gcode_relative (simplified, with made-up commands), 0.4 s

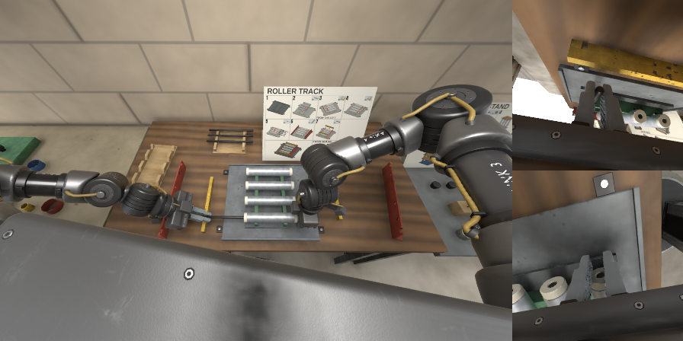R 342 -101 49, 0 0 -100, -99 -17 0, 16. L 286 216 53, 12 -70 -71, 98 17 0, 9. Base. Head 10 57. Camera 119 13 661, 53 10 -84, 18 -98 0

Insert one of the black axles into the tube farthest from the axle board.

T2 G91 G1 X11.3 Y-61.3 Z0.1 A0.0 B0.0 C0.0 S0.0
